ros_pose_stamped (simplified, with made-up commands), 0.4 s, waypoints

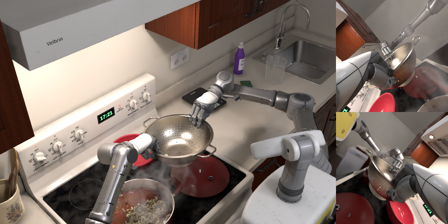R 590 -256 248, 1 51 -86, -2 86 51, 0, tips 17 42 133, 25 55 135, 6 55 135, -11 56 131. L 591 -3 247, 2 -49 -87, 1 87 -49, 0, tips 17 -43 133, 26 -55 136, 5 -55 136, -11 -58 131. Base. Camera -190 724 1248, 56 -57 -60, -72 -69 -1
right_pose: {position: {x: 0.5897, y: -0.2557, z: 0.2481}, orientation: {x: -0.008, y: 0.965, z: 0.262, w: 0.008}}
right_gripper: {position: 0.0000}
right_thumb: {thumb_x: 0.0173, thumb_y: 0.0423, thumb_z: 0.1331}
right_index: {index_x: 0.0248, index_y: 0.0550, index_z: 0.1348}
right_middle: {middle_x: 0.0064, middle_y: 0.0547, middle_z: 0.1349}
right_ring: {ring_x: -0.0105, ring_y: 0.0563, ring_z: 0.1313}
left_pose: {position: {x: 0.5914, y: -0.0028, z: 0.2466}, orientation: {x: 0.002, y: 0.968, z: -0.251, w: 0.009}}
left_gripper: {position: 0.0000}
left_thumb: {thumb_x: 0.0174, thumb_y: -0.0429, thumb_z: 0.1334}
left_index: {index_x: 0.0256, index_y: -0.0553, index_z: 0.1360}
left_middle: {middle_x: 0.0049, middle_y: -0.0552, middle_z: 0.1360}
left_ring: {ring_x: -0.0108, ring_y: -0.0580, ring_z: 0.1308}
base: {forward: 0.0000, left: 0.0000, turn_left: 0.000}

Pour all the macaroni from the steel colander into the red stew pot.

right_pose: {position: {x: 0.5857, y: -0.2639, z: 0.2460}, orientation: {x: -0.007, y: 0.965, z: 0.261, w: 0.003}}
right_gripper: {position: 0.0003}
right_thumb: {thumb_x: 0.0143, thumb_y: 0.0826, thumb_z: 0.1099}
right_index: {index_x: 0.0191, index_y: 0.0324, index_z: 0.1229}
right_middle: {middle_x: 0.0052, middle_y: 0.0398, middle_z: 0.1259}
right_ring: {ring_x: -0.0109, ring_y: 0.0471, ring_z: 0.1269}
left_pose: {position: {x: 0.5860, y: -0.0101, z: 0.2463}, orientation: {x: 0.001, y: 0.966, z: -0.258, w: 0.006}}
left_thumb: {thumb_x: 0.0244, thumb_y: -0.0889, thumb_z: 0.1052}
left_index: {index_x: 0.0170, index_y: -0.0254, index_z: 0.1198}
left_middle: {middle_x: 0.0055, middle_y: -0.0393, middle_z: 0.1266}
left_ring: {ring_x: -0.0108, ring_y: -0.0523, ring_z: 0.1287}
base: {forward: 0.0000, left: 0.0003, turn_left: 0.000}
